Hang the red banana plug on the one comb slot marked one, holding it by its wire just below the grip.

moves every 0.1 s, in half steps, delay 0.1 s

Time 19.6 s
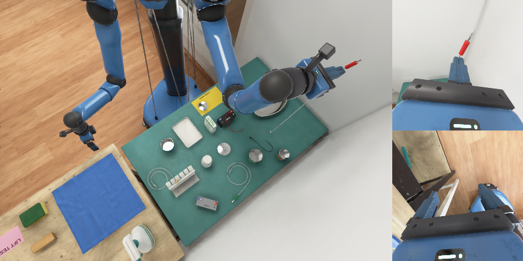C572 R365781326497599485453511587094e396753403 L599627335589527535537501407000e539685344

hold
hold
hold
hold
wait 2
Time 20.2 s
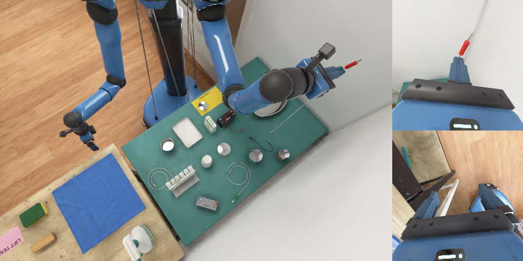C572 R365781326497599485453511587094e396753403 L599627335589527535537501407000e539685344

hold
hold
hold
hold
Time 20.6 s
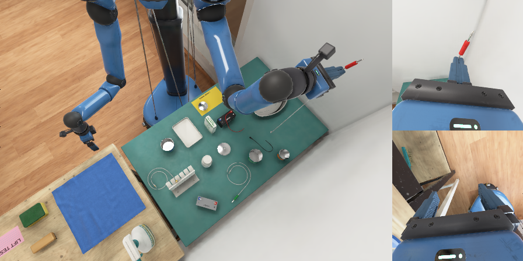C572 R365781326497599485453511587094e396753403 L599627335589527535537501407000e539685344

hold
hold
hold
hold
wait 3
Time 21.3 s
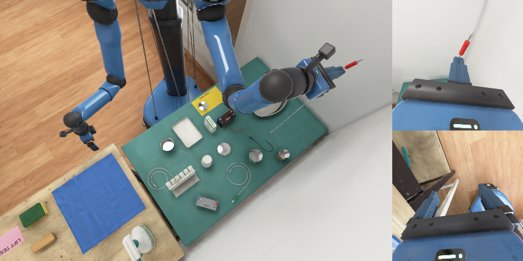C572 R365781326497599485453511587094e396753403 L599627335589527535537501407000e539685344

hold
hold
L481524508500498500500
L461548515502496500500
L448566518504498500500
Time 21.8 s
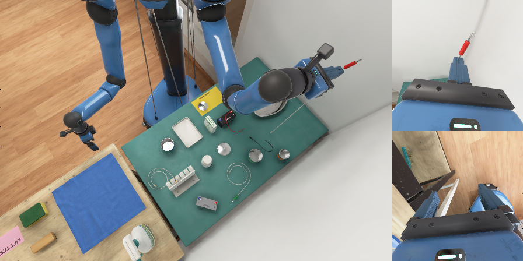C572 R365781326497599485453511587094e396753403 L598629336589528536537500407000e538687344

L438576519504498500500
L432584518506500499500
L429590516508502499500
L427594513510504499500
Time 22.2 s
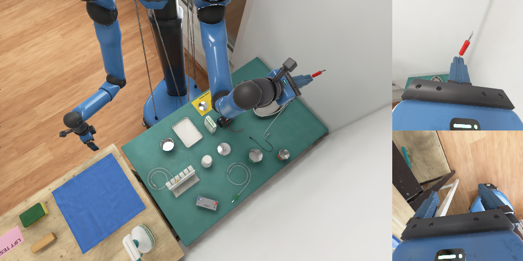C572 R365781326497599485453511587094e396753403 L585646339589526537537503407000e528705348

L426594507512508499500
L425596497514514498500
L422598489514518500500
L423598481514520500500
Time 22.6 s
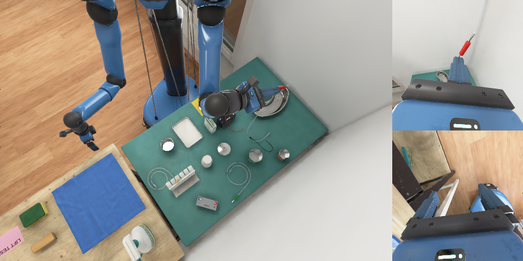C572 R365781326497599485453511587094e396753403 L568667340592521532531511405000e515725360

L425596475514524500500
L425592464514530502500
L424590454513532505500
L421588447511534507500
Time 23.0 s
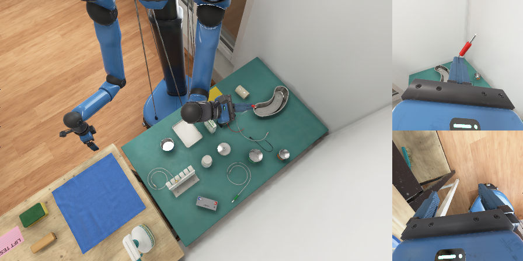C572 R365781326497599485453511587094e396753403 L551688334597519516512522403000e505739375

L419586441509536511500
L414588439506538515500
L411590442504540520500
L406596453503542524500
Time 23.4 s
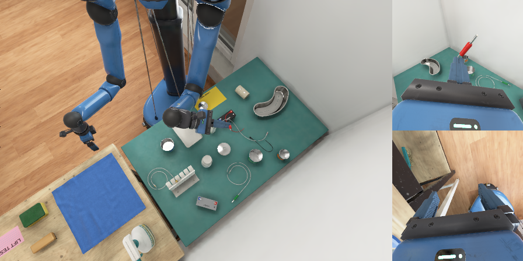C572 R365781326497599485453511587094e396753403 L533708321596525491484528406000e498744384

L403600463499544524500
L410606474492548519500
L420608483487554514500
L430602484483558510500
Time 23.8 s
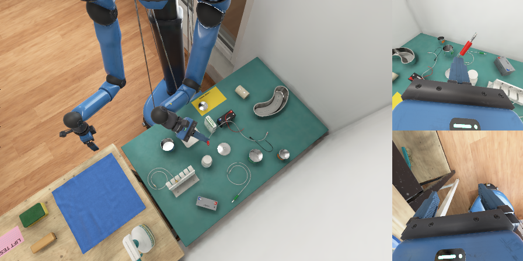C572 R365781326497599485453511587094e396753403 L512730312583539460449522417000e497749396

L437592477481558510500
L435578461481556512500
L431560446482554516500
L434540437484548516500
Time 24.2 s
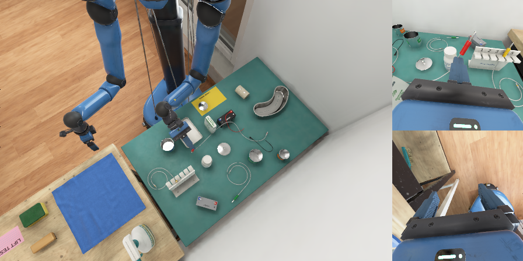C572 R365781326497599485453511587094e396753403 L497751307555536425418508443000e506756414

L445524440486540516500
L468510464491526511500
L490500487
L502494498498502500500
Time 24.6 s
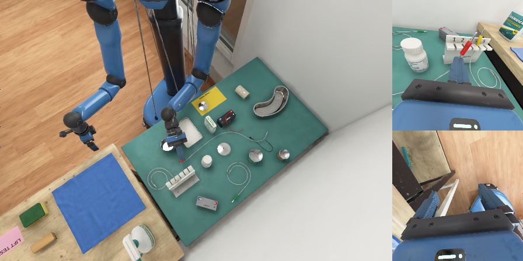C572 R365781326497599485453511587094e396753403 L486758295528533410405495469000e508757416

hold
L500498500
hold
hold
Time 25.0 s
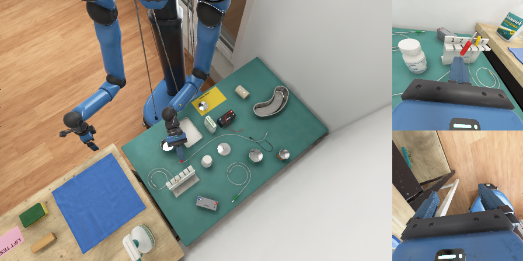C572 R365781326497599485453511587094e396753403 L486758295527532409405495470000e508757416

hold
hold
hold
hold
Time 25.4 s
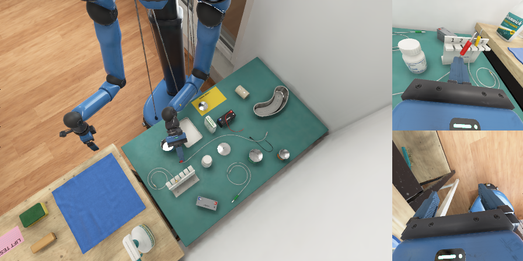C572 R365781326497599485453511587094e396753403 L486758295527532409405495470000e508757416

hold
hold
hold
hold
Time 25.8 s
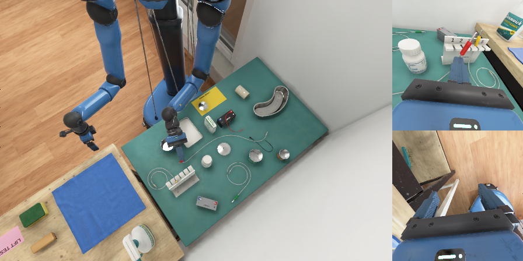C572 R365781326497599485453511587094e396753403 L486758295527532409405495470000e508757416

hold
hold
hold
hold
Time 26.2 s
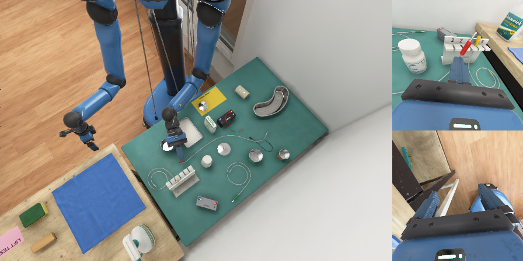C572 R365781326497599485453511587094e396753403 L486758295527532409405495470000e508757416

hold
hold
hold
hold
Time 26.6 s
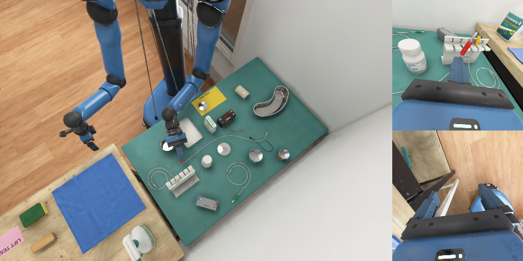C572 R365781326497599485453511587094e396753403 L486758295527532409405495470000e508757416

hold
hold
hold
hold
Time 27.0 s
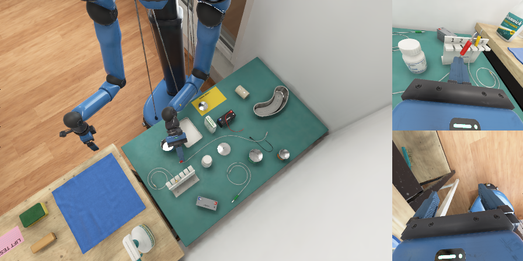C572 R365781326497599485453511587094e396753403 L486758295527532409405495470000e508757416

hold
hold
hold
hold
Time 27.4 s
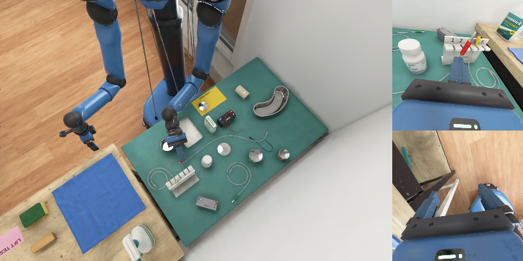C572 R365781326497599485453511587094e396753403 L486758295527532409405495470000e508757416

hold
hold
hold
hold
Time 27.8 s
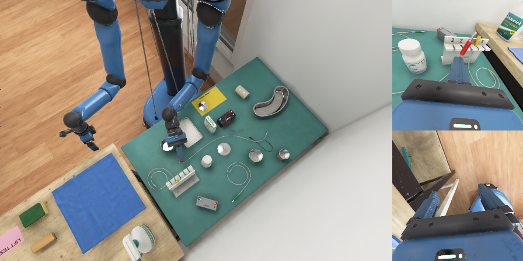C572 R365781326497599485453511587094e396753403 L486758295527532409405495470000e508757416

hold
hold
hold
hold
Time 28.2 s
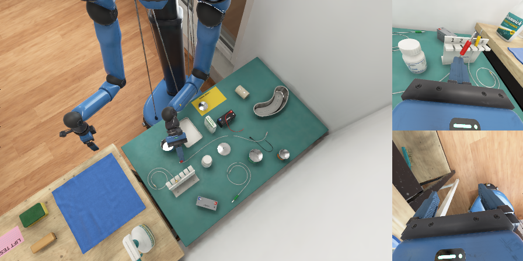C572 R365781326497599485453511587094e396753403 L486758295527532409405495470000e508757416

hold
hold
hold
hold
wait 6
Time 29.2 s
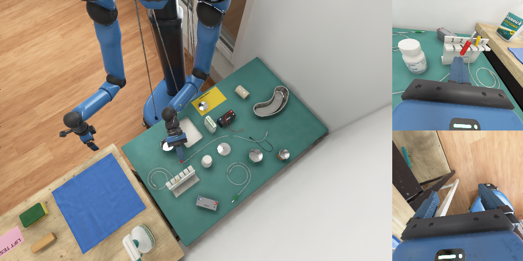C572 R365781326497599485453511587094e396753403 L486758295527532409405495470000e508757416

hold
hold
hold
hold
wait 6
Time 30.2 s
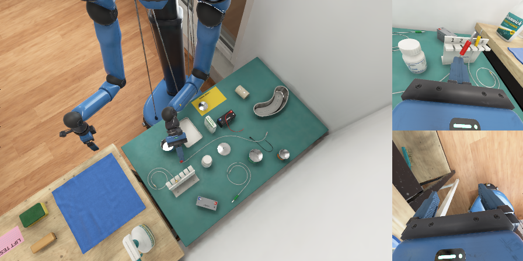C572 R365781326497599485453511587094e396753403 L486758295527532409405495470000e508757416

hold
hold
hold
hold
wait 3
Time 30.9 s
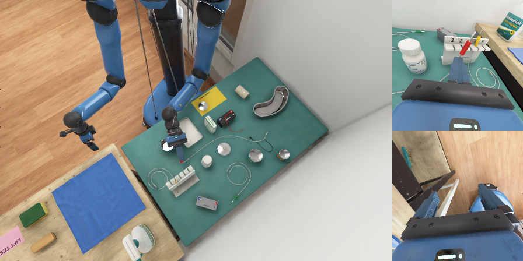C572 R365781326497599485453511587094e396753403 L486758295527532409405495470000e508757416

hold
hold
hold
hold
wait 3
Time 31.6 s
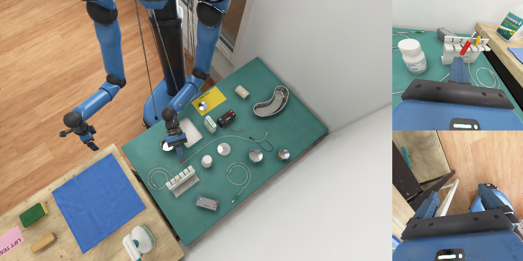C572 R365781326497599485453511587094e396753403 L486758295527532409405495470000e508757416

hold
hold
hold
hold
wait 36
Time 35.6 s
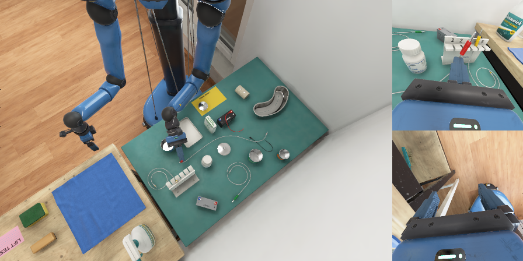C572 R365781326497599485453511587094e396753403 L486758295527532409405495470000e508757416

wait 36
L512510481492504499500
L524520465484508498500
L523518471
L514510484
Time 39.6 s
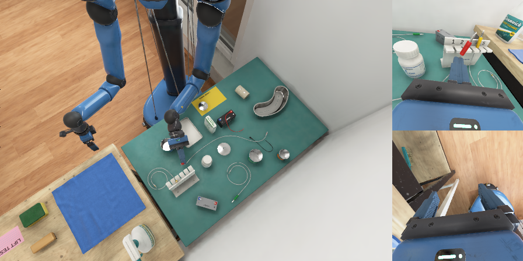C572 R365781326497599485453511587094e396753403 L488760291525527407404494473000e509757417

L507502489498500500500
L505500493
L504500496
hold
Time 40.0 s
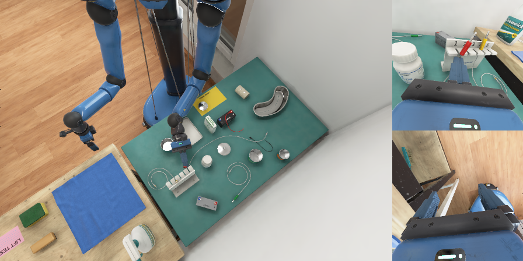C572 R365781326497599485453511587094e396753403 L490761288524525406404493474000e509757416

hold
hold
hold
hold
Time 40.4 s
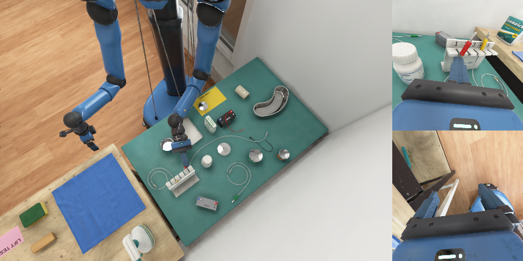C572 R365781326497599485453511587094e396753403 L491761288524525406404493473000e509757416

hold
hold
hold
hold
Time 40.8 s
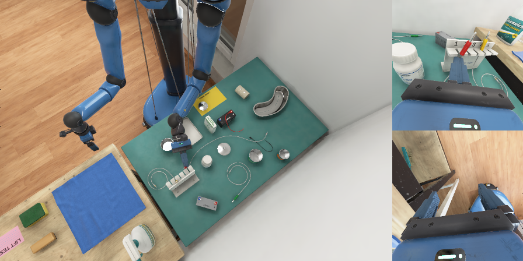C572 R365781326497599485453511587094e396753403 L491761288524525406404493473000e509757416

hold
hold
hold
hold
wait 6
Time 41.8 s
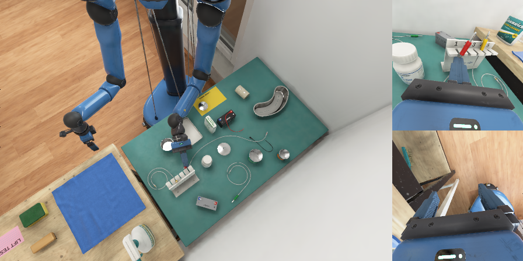C572 R365781326497599485453511587094e396753403 L491761288524525406404493473000e509757416

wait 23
L502498500
L504498498
L504500496
L504500496
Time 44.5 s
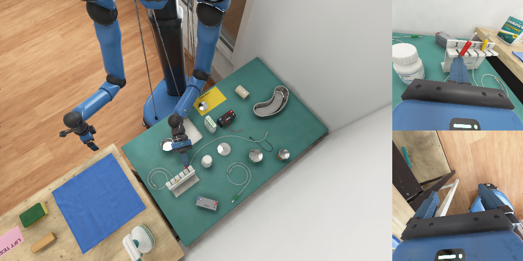C572 R365781326497599485453511587094e396753403 L491761288524525406404493473000e509757415

L502500498
hold
hold
hold
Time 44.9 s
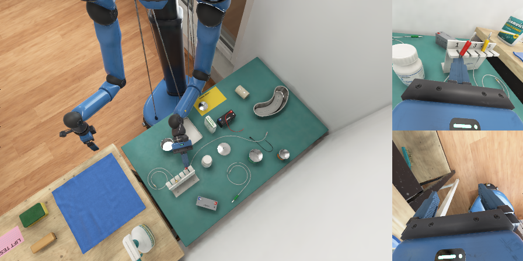C572 R365781326497599485453511587094e396753403 L491761287524525406404493473000e509756415

hold
hold
hold
hold
L505502493
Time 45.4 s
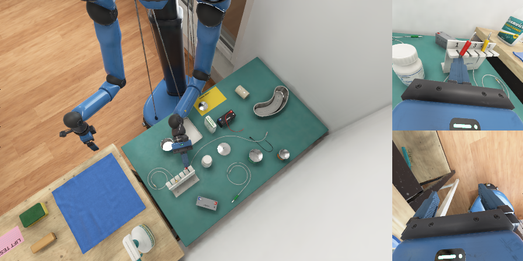C572 R365781326497599485453511587094e396753403 L491761287524525406404493473000e509756415

L511504487
L512504484
L511504487
L505506493
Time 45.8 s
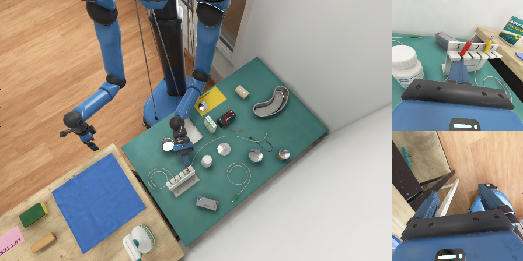C572 R365781326497599485453511587094e396753403 L493762285524525406404493473000e509756414

hold
L500504500
hold
hold
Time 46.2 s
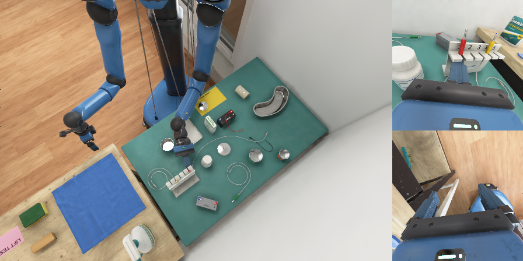C572 R365781326497599485453511587094e396753403 L494763284524525406404493473000e509756413

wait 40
L500500500500500500513
hold
hold
hold
hold
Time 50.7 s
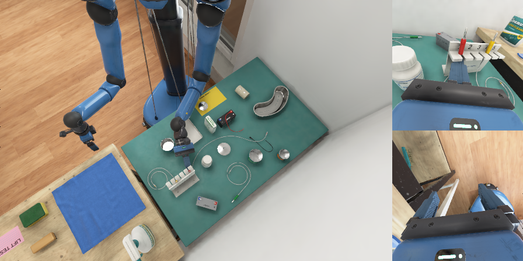C572 R365781326497599485453511587094e396753403 L494763284524525406404493473002e509756413

hold
L500498502
L496494517
L492490533
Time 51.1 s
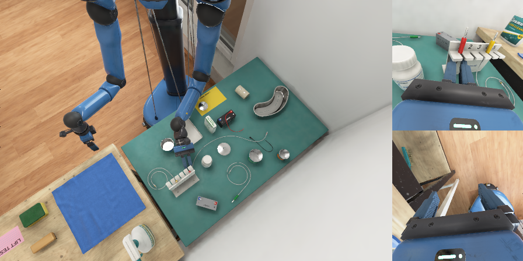C572 R365781326497599485453511587094e396753403 L494763284524525406404493473013e509756413

L487478548
L487464558502500500500
L486444554508500501500
L489426546515500504500
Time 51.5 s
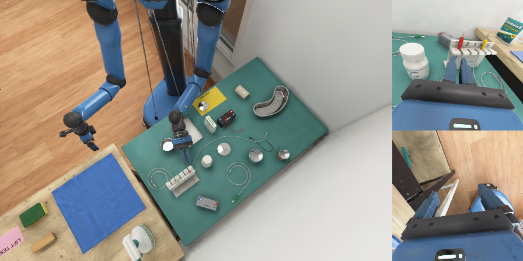C572 R365781326497599485453511587094e396753403 L491758294524525406404494474013e511757420

L492414533521500506500
L491412525523502505500
L494442517515502504500
L497480506506502501500
